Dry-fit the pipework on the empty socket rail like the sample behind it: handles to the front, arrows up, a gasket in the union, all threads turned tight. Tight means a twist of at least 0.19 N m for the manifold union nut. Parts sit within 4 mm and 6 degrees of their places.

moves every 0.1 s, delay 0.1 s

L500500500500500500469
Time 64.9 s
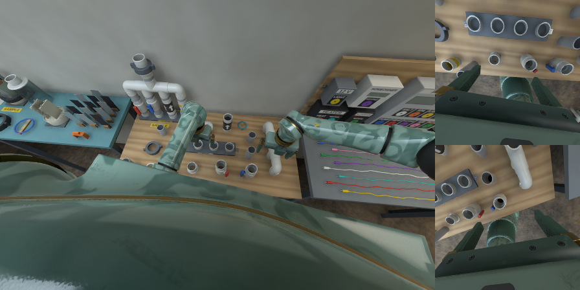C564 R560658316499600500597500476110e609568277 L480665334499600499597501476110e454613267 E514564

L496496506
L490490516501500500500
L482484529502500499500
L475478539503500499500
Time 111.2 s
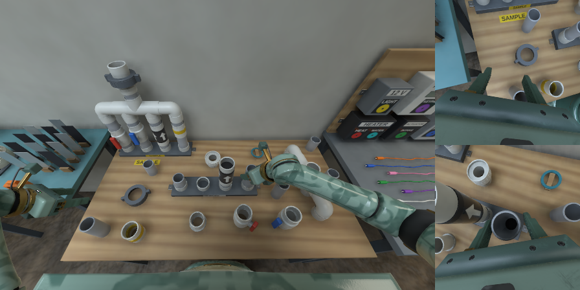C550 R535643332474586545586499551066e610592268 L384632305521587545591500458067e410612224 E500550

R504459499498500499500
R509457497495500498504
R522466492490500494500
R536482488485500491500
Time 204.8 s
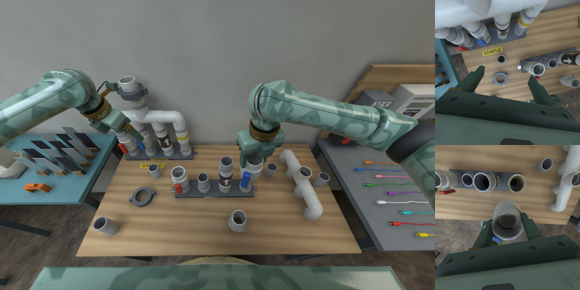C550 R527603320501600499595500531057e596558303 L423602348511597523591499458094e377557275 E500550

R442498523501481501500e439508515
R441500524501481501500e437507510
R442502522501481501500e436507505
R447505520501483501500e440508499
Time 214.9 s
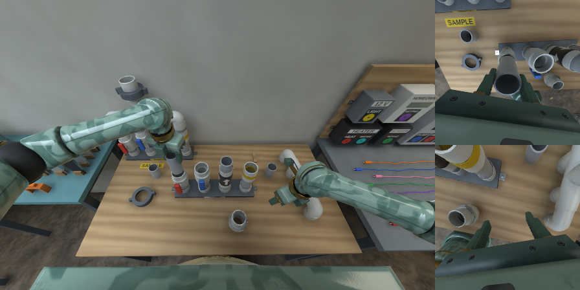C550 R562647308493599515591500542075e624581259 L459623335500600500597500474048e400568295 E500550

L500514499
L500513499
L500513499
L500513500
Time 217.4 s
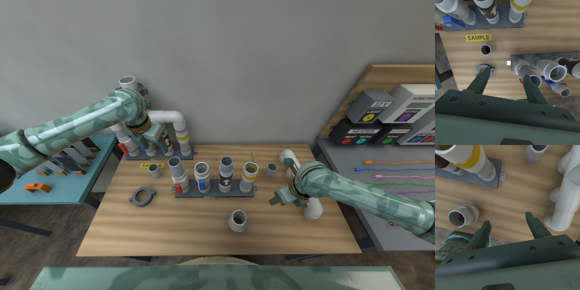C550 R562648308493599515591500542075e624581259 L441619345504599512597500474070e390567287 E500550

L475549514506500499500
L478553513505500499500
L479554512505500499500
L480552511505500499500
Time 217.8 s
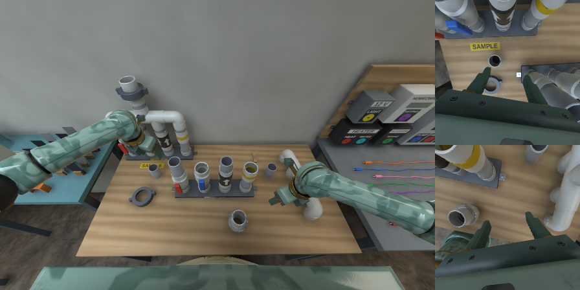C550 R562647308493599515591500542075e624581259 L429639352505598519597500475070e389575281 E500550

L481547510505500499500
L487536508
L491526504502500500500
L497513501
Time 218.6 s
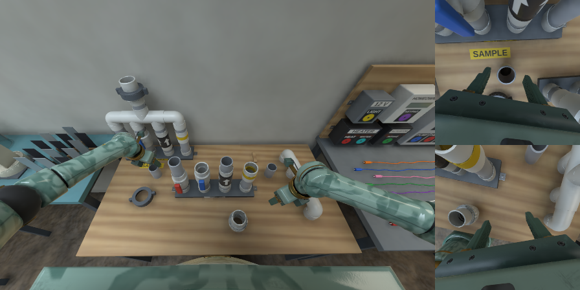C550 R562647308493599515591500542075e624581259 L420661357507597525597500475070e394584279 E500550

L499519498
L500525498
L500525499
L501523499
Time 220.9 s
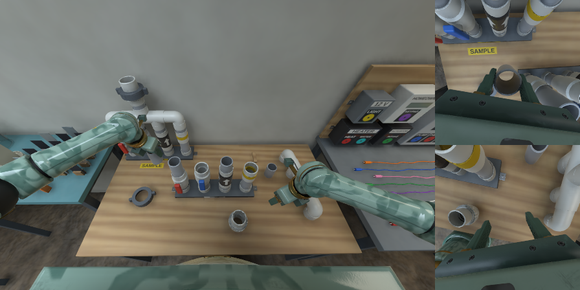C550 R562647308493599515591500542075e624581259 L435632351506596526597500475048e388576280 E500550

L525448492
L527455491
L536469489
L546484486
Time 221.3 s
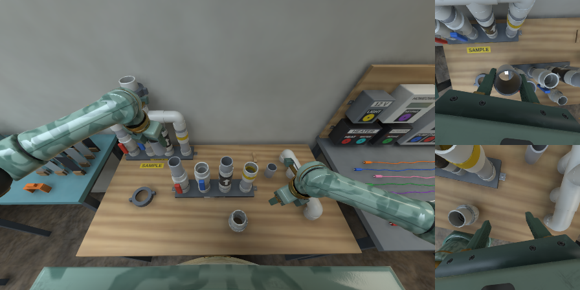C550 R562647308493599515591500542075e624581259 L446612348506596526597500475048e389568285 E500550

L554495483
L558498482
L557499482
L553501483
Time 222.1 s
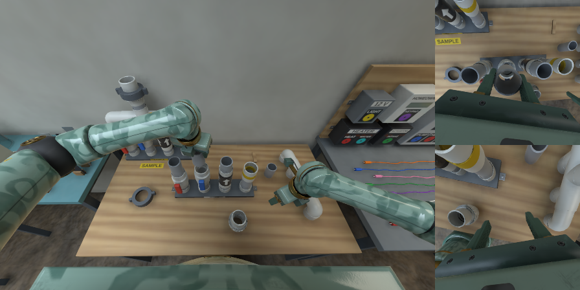C550 R562647308493599515591500542075e624581259 L484617337506597525597501475048e412570301 E500550

L500513499
hold
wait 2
L500500500
L500501500
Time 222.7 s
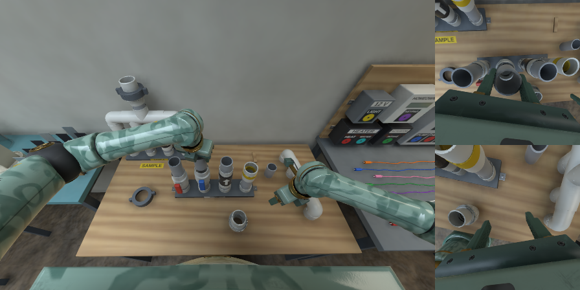C550 R562647308493599515591500542075e624581259 L484621336506597525597500475048e413574299 E500550

L500506500
L500512501e501511494
L500515501
L500514500
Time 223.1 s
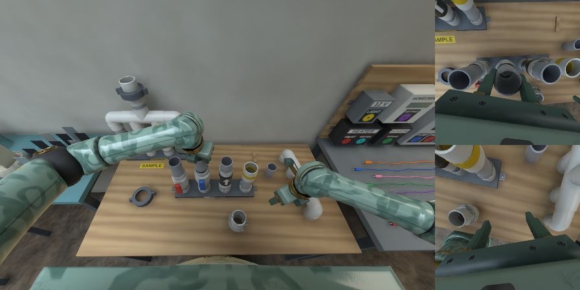C550 R562648308493599515591500542075e624581259 L484625337506597525597500475048e414576298 E500550

L500513499
L500513499
L500513500
L500512500
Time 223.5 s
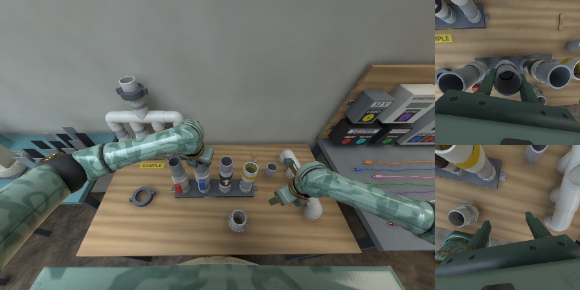C550 R562648308493599515591500542075e624581259 L484631337506597525597500475048e414580296 E500550

L500507499
hold
hold
hold
L500501500500500500519
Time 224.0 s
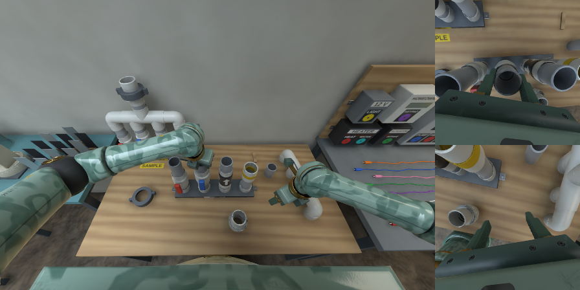C550 R562648308493599515591500542075e624581259 L484633337506597525597500475048e415581296 E500550

L500500500
L500499500
R502499501501500500495 L499495500
R512500507501503500500 L499483499
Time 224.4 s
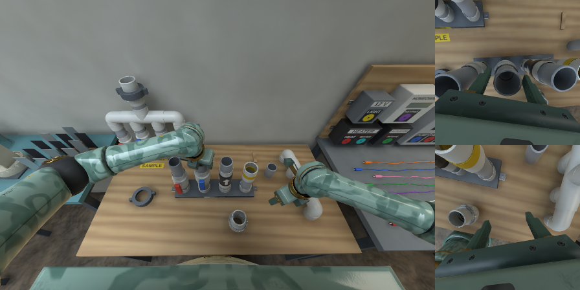C550 R562648308493599515591500542075e624581259 L485633337506597525597500475067e415581295 E500550

R525502513501508501500 L499470499
R540503521501512501500 L497459499
R551504526502515501500 L491456499
R555504529502516500500 L477465497
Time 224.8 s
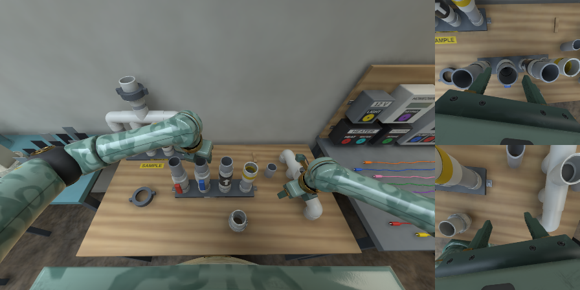C550 R574649314494598518595500530070e627578257 L483620337506596526597500475067e413576298 E500550

R555504529502516500500 L462481494
R555504529502516500500 L450498493
R556504529503516500500 L442510492
R555504529503516500500 L440516491
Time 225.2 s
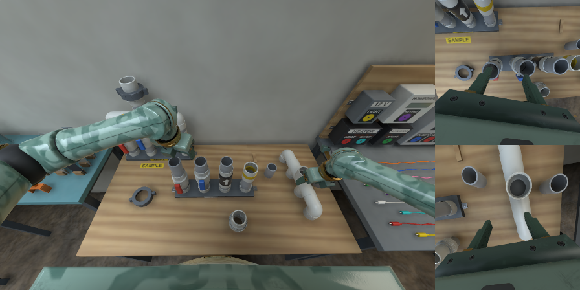C550 R598651327498598521600500507070e630573255 L467614334507596525597500475067e400569294 E500550

R555503528502516499500 L440516491
R553503527502515499500 L442516492
R550505526502514499500 L445519492
R539511521502512499500 L455529493
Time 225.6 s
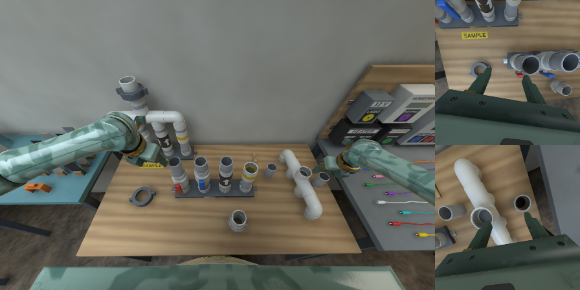C550 R621653338503597524599500485070e629573258 L442621331507597525597500475067e382568277 E500550

R527518514502509499500 L465540495
R514522507 L472547496
R504521503 L476546496
R499514500 L481537496
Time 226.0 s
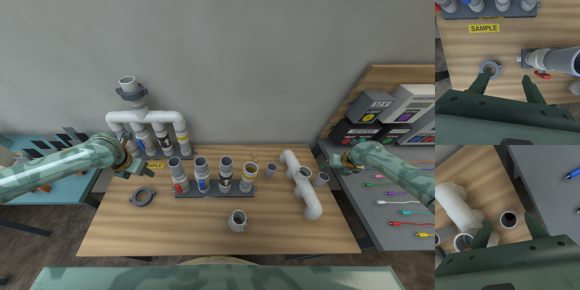C550 R631660343506597525597500475070e624578263 L427638329506597525597500475067e375569265 E500550

L487526497
L494513499
hold
L500499500
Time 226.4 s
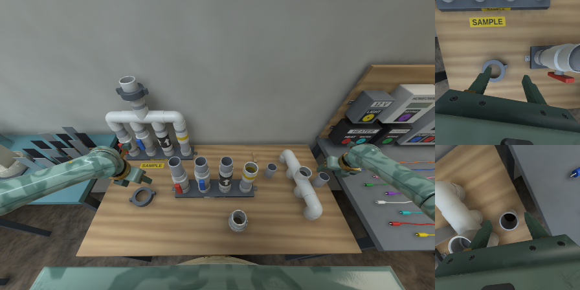C550 R630662343507597525597500475070e623580264 L423647328506597525597500475067e375572262 E500550

hold
R500501499
R500509498
R499518497
R499524498
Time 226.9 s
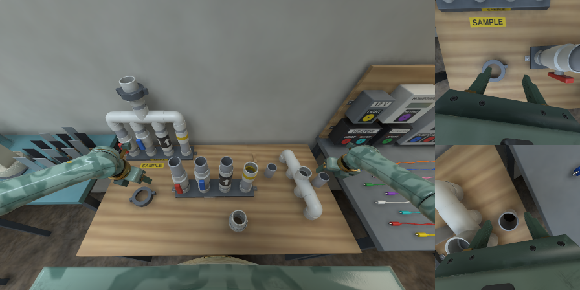C550 R630665343507597525597500475070e622581264 L423647328506597525597500475067e375572262 E500550

R499526499
R499524500
R500519500
R500511499 L500500499
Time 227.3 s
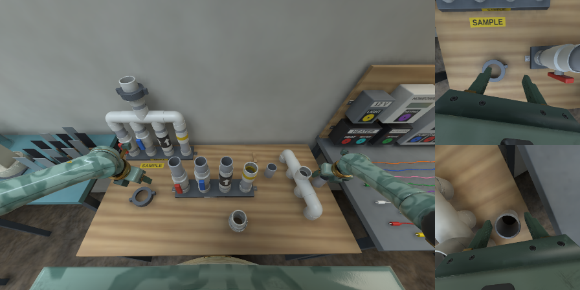C550 R630675343506597525597500475070e617586267 L423647328506597525597500475067e375572262 E500550

R500503499500500500464
hold
hold
hold
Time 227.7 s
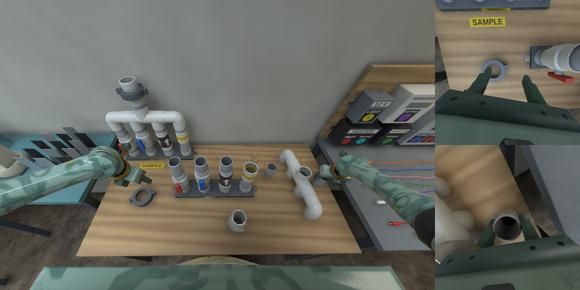C550 R630677343506597525597500475048e615587268 L423647328506597525597500475067e375572262 E500550

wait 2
R500497500
R500484500
R500468500
R500451499
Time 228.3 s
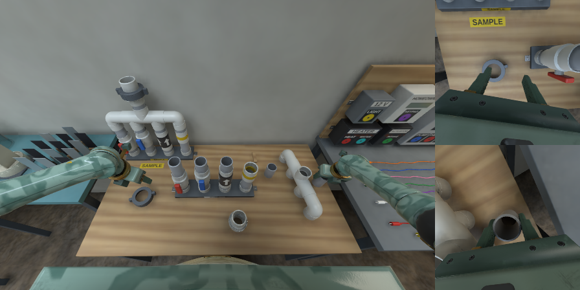C550 R630675343506597525597500475048e617586267 L423647328506597525597500475067e375572262 E500550

R497442499
R492441499
R485448498
R469460497
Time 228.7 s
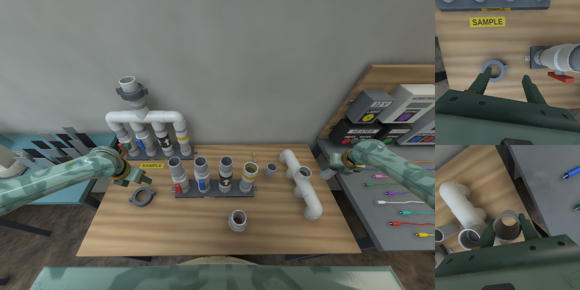C550 R628653343507596526597500475048e627575261 L423647328506597525597500475067e375572262 E500550

R453471497
R441477496499500501500
R437479495
R435480495
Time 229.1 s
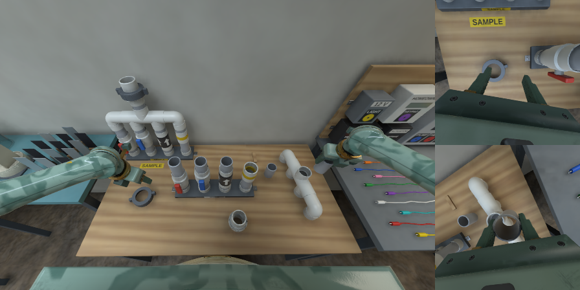C550 R611639341507596525597500475048e629571260 L423647328506597525597500475067e375572262 E500550

R435480495
R436480495
R436480495
R436479495
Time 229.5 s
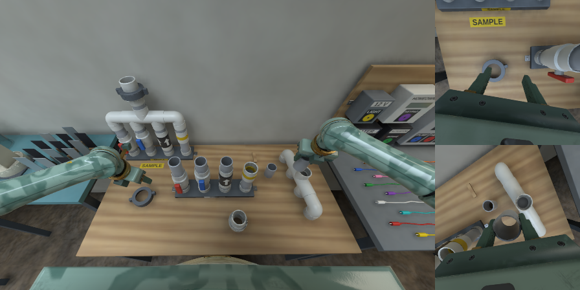C550 R585631339507596525597500474048e624575268 L423647328506597525597500475067e375572262 E500550

R436480495499500500500
R436480495
R439481495
R445484495
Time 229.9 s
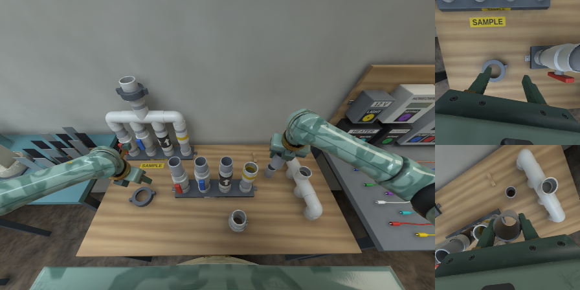C550 R558623338507597525597500474048e612578282 L423647328506597525597500475067e375572262 E500550

R455490496
R470503497
R482512498
R492511499
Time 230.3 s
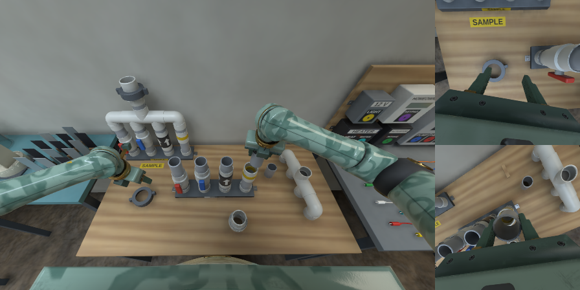C550 R539619337507597525597500474048e599578292 L423647328506597525597500475067e375572262 E500550

hold
R500500499
hold
R500501500
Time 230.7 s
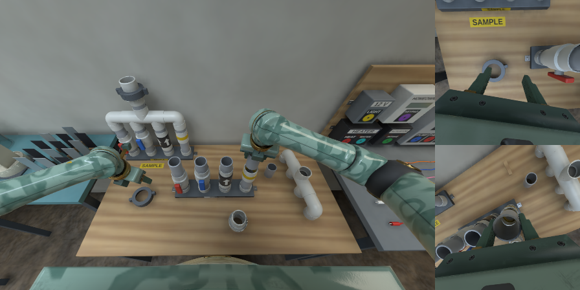C550 R537622336506597525597500474048e597580292 L423647328506597525597500475067e375572262 E500550

R501507500501500500500
R500513499502500500500
R500515499
R500515500
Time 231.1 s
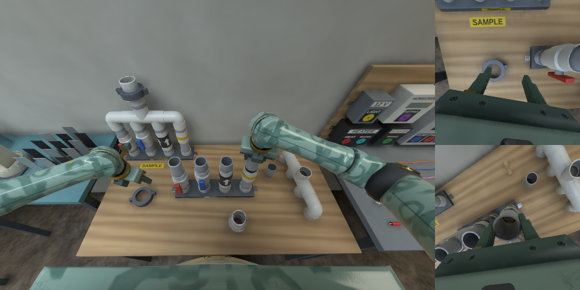C550 R537625336507596526597500474048e597582290 L423647328506597525597500475067e375572262 E500550

R500515499
R500514499
R500513500
R500512500
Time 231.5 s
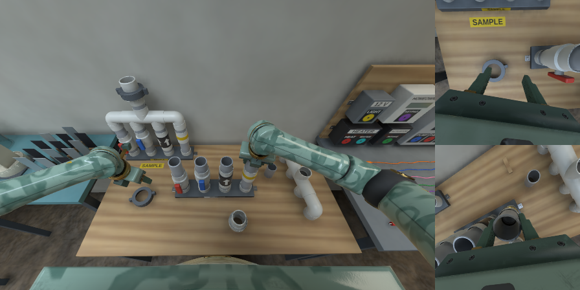C550 R537632336507596527597500474048e597585288 L423647328506597525597500475067e375572262 E500550

R500507500
R500504499
hold
hold
R500503499500500501518
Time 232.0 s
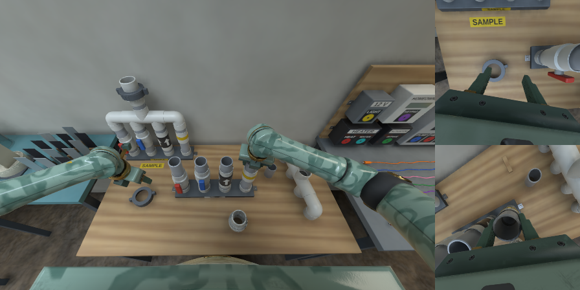C550 R537634336507596527597500474048e596586288 L423647328506597525597500475067e375572262 E500550

R500502499
hold
R500495500
R500484499
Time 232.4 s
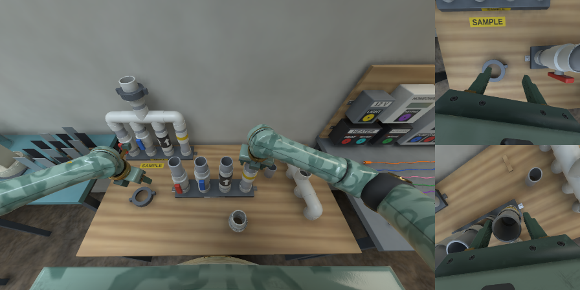C550 R537635336506596526597501474066e596586287 L423647328506597525597500475067e375572262 E500550

R501472500
R506463500500502500500
R513460501500506500513
R525470503499513500500
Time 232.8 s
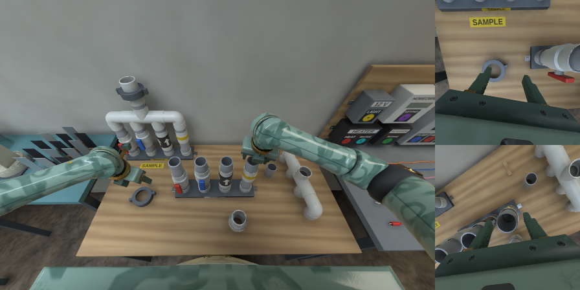C550 R539623336506596527596501472067e598582290 L423647328506597525597500475067e375572262 E500550

R538485504499519499500
R546505505499523500500
R549520505499525500500e521504481
R551529505499527500500
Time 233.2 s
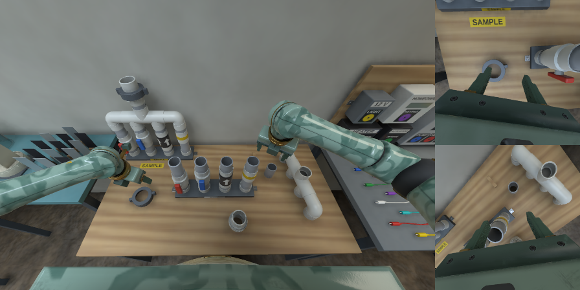C550 R555619338514596523584501446079e607574289 L423647328506597525597500475067e375572262 E500550

R552531506500527500500
R553531506500527500500
R553531505500527500500
R552531505500527500500
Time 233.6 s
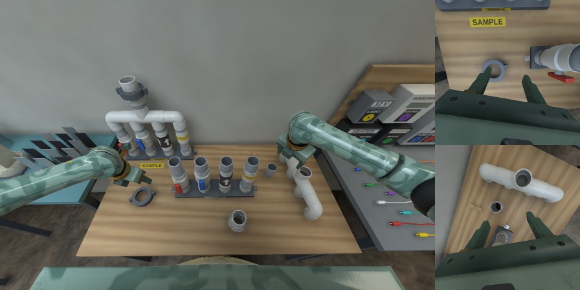C550 R577632340521597515557500418079e614577281 L423647328506597525597500475067e375571262 E500550

R551530505500526500500 L500500500
R549528505500525500500
R543527504500523500500
R530523503500516500500
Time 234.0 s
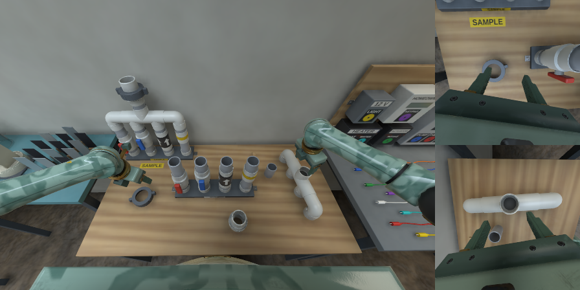C550 R598645342525597506523500403079e616578276 L423647328506597525597500475067e375571262 E500550

R516519501500508500500
R506510500501503500500
R501503500
hold
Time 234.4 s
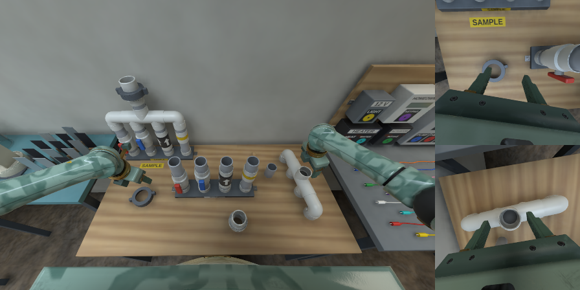C550 R604651343525597503511500401079e615580276 L423647328506597525597500475067e375571262 E500550

hold
hold
R500507498
R500515496
R500521496
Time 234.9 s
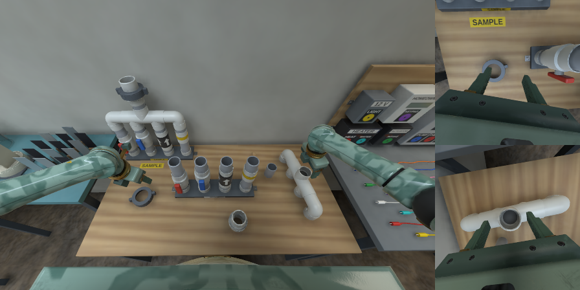C550 R604653342526597503511500401079e615581276 L423647328506597525597500475067e375571262 E500550

R500521498
R500519500
R500515500
R500509500
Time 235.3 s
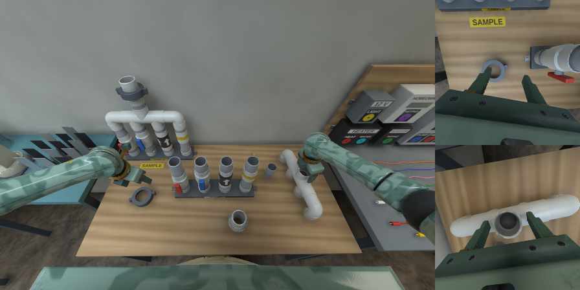C550 R604662342525597503511500401079e612584276 L423647328506597525597500475067e375571262 E500550

R500503499500500500463
hold
hold
R500499500
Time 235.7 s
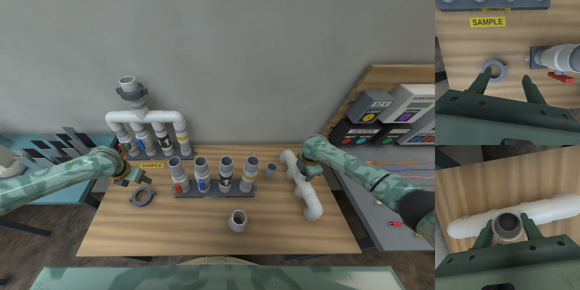C550 R604664341525597503511500401056e611585276 L423647328506597525597500475067e375571262 E500550

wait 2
R500496500
R499484500
R497467501501499500500
R492452500501496499500
R485443499500494499500
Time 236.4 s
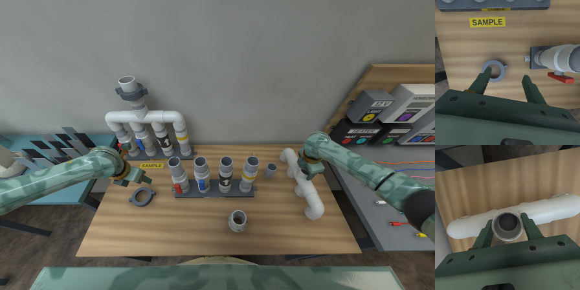C550 R603658341525597503511500401057e613583275 L423647328506597525597500475067e375571262 E500550

R474441500500490500500
R464445500501485500500
R458447499501483500500
R457447498501483500500
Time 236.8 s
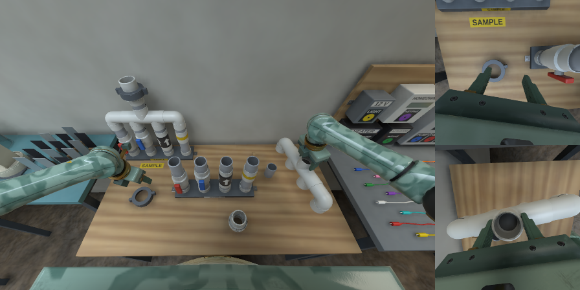C550 R593636341525597506526499403057e617576277 L423647328506597525597500475067e375571262 E500550

R456445498501482500500
R455445498501482500500
R456446498500482500500
R456448499501482501500e488467526
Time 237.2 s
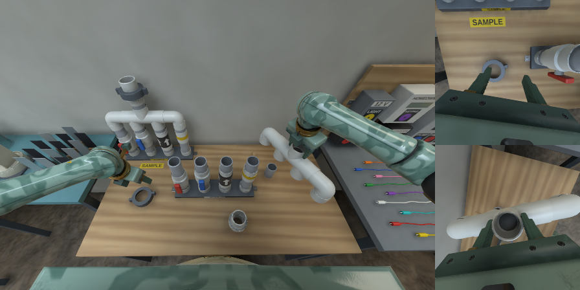C550 R576615341523597512549499413057e615569285 L423647328506597525597500475067e375571262 E500550

R454456499501482501500e485468526
R451467497501481500500e480472525
R444478497501477500500e472483525
R436484497501474500500
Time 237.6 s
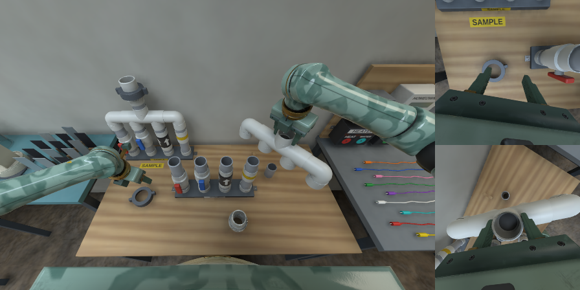C550 R557598340519597517570499428057e608557295 L423647328506597525597500475067e375571262 E500550

R432488496500473500500
R432487496500473500500e452502522
R432487496500473500500
R434488495501474501500
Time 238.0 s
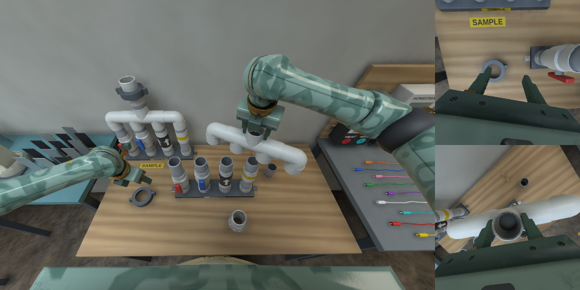C550 R530593339511597523592499460057e591555305 L423647328506597525597500475067e375571262 E500550

R441490495501477501500e453506509
R450494496501481501500
R465503497500486500500
R480510498500492500500
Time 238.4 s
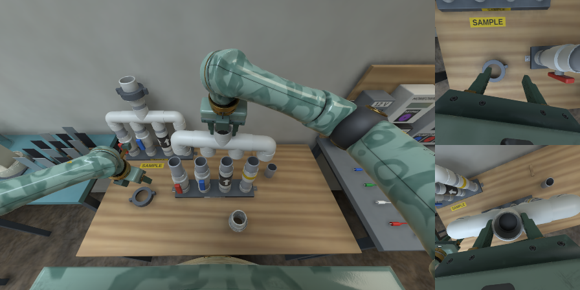C550 R505590338502597526600500493057e571558310 L423647328506597525597500475067e375572262 E500550

R493508499500497500500
R499502500
hold
hold
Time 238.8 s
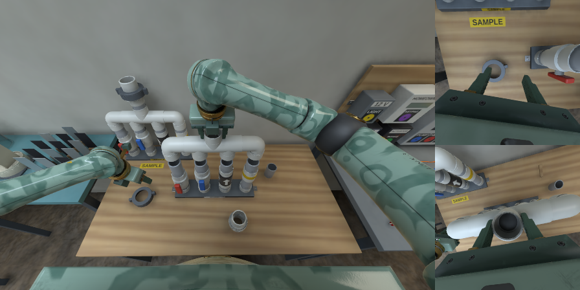C550 R499594338500597526600500501057e566562309 L423647328506597525597500475067e375572262 E500550

R500505497
R500512495
R500516494500501500500
R500514495e500516495
